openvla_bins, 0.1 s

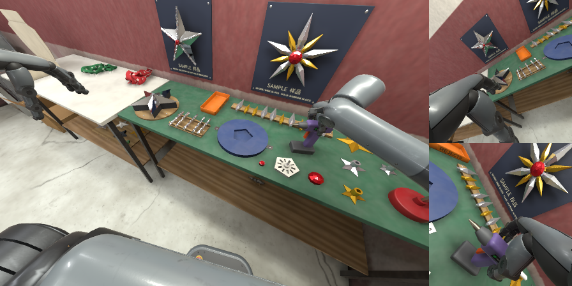R 403 -67 565, 25 67 70, 13 -74 66, 62, tips 17 9 124, 27 86 125, 6 88 125, -16 87 121. L -395 -109 368, 0 66 75, -23 73 -65, 96, tips 17 13 122, 29 -106 123, 6 -107 125, -18 -107 121. Base. Camera 1344, 0 -66 -75

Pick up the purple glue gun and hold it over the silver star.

128 128 128 128 128 128 143 128 130 128 128 127 128 128 127 128 128 127 128 128 128 128 128 128 128 255 128 128 128 128 128 128 128 128 128 128 128 128 128 128 128
